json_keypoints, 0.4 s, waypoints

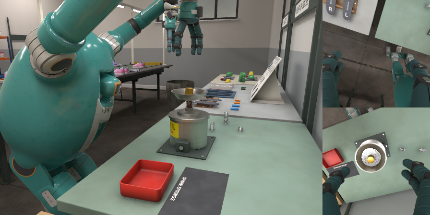R 440 -46 320, 0 0 -100, 48 88 0, 101, tips 0 -60 146, 12 58 147, -12 58 147. L 354 361 322, 0 0 -100, 0 -100 0, 126, tips 0 75 145, 12 -74 147, -12 -74 147. Base. Camera 440 -880 333, -10 97 -24, 99 11 -1
{"right": {"points": [440.2, -45.8, 439.8, 410.9, -98.9, 319.8, 469.5, 7.4, 319.8], "thumb": [0.0, -60.3, 145.5], "index": [11.5, 58.1, 146.6], "middle": [-11.5, 58.1, 146.6]}, "left": {"points": [353.7, 361.2, 441.7, 353.7, 288.0, 321.8, 353.7, 434.1, 321.6], "thumb": [0.0, 75.1, 145.4], "index": [11.5, -74.1, 146.5], "middle": [-11.5, -74.1, 146.5]}, "base": [0.0, 0.0, 0.000]}

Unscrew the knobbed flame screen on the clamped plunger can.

{"right": {"points": [442.7, -55.4, 420.7, 395.9, -67.7, 301.1, 487.6, -43.2, 300.4], "thumb": [0.0, -49.9, 145.8], "index": [11.5, 39.1, 146.8], "middle": [-11.5, 39.1, 146.8]}, "left": {"points": [353.4, 361.4, 442.0, 353.5, 288.2, 322.1, 353.4, 434.3, 321.9]}}
